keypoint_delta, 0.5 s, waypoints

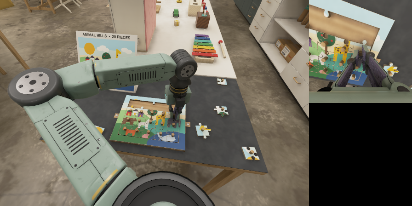R 83 495 369, 0 100 0, 99 0 14, 8. Base. Camera 529, 0 75 66, 100 0 0

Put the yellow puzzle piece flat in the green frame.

R500500500482500498518500503 B500500500
